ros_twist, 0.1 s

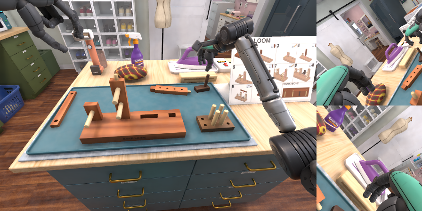R 694 -246 168, 27 -18 -95, 96 17 24, 31, tips 15 24 124, 24 70 126, 6 70 125, -10 40 66, -21 39 59. L 518 184 320, 35 -24 -91, -75 51 -42, 37, tips 15 -21 124, 23 -72 126, 7 -73 125, -10 -40 66, -21 -39 60. Base. Head -4 33. Camera 144 -6 418, 76 -6 -65, -7 -100 1

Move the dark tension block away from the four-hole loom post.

right_twist: {linear: {x: 0.106, y: -0.105, z: -0.097}, angular: {x: 0.41, y: 0.48, z: -0.63}}
right_gripper: {position: 0.031}
right_thumb: {thumb_x: 0.000, thumb_y: 0.000, thumb_z: 0.000}
right_index: {index_x: 0.000, index_y: 0.000, index_z: 0.000}
right_middle: {middle_x: 0.000, middle_y: 0.000, middle_z: 0.000}
right_ring: {ring_x: 0.000, ring_y: 0.000, ring_z: 0.000}
right_little: {little_x: 0.000, little_y: 0.000, little_z: 0.000}
left_twist: {linear: {x: 0.000, y: 0.000, z: 0.000}, angular: {x: 0.00, y: 0.00, z: 0.00}}
left_gripper: {position: 0.037}
left_thumb: {thumb_x: 0.000, thumb_y: 0.000, thumb_z: 0.000}
left_index: {index_x: 0.000, index_y: 0.000, index_z: 0.000}
left_middle: {middle_x: 0.000, middle_y: 0.000, middle_z: 0.000}
left_ring: {ring_x: 0.000, ring_y: 0.000, ring_z: 0.000}
left_little: {little_x: 0.000, little_y: 0.000, little_z: 0.000}
cmd_vel: {linear: {x: 0.000, y: 0.000}, angular: {z: 0.00}}
head: {pan: 0.00, tilt: 0.00}
